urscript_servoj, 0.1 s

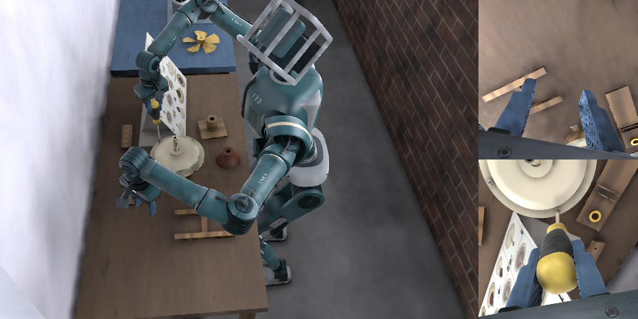R joints 127 12 -122 85 -50 74 106, 477 -38 265, 1 0 -100, 76 65 1, 29. L joints 111 66 -96 91 -80 103 81, 456 391 281, 0 -1 -100, 81 -58 1, 46. Torso joints 349. Base. Camera 221 1126 1371, -3 -64 -76, -100 1 3
servoj([2.2193, 0.2036, -2.1338, 1.4789, -0.8814, 1.2926, 1.8543]) # right
rq_move(189) # right
servoj([1.9454, 1.1493, -1.6705, 1.5967, -1.4034, 1.8041, 1.4131]) # left
rq_move(149) # left
set_torso([0.349])
set_base([0.000, 0.000, 0.0000])

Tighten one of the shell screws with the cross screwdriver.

servoj([2.1612, 0.2346, -2.0507, 1.4690, -0.9544, 1.3485, 1.4346]) # right
rq_move(255) # right
set_base([0.000, 0.000, -0.0002])
